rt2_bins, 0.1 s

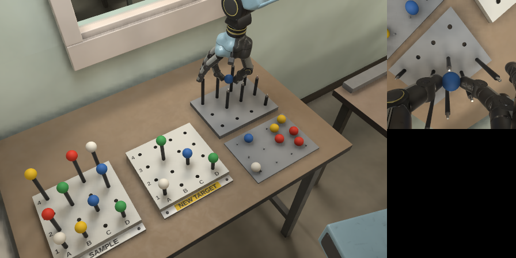R 777 244 969, 2 6 -100, 46 89 6, 24, tips 0 -26 175, 30 95 176, 0 22 177, -30 95 177. Base. Camera -72 576 1762, 63 -15 -76, -25 -97 -2

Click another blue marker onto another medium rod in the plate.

0 128 127 124 128 128 128 239 128 128 128 128 128 128 128 128 128 128 128 128 128 128 128
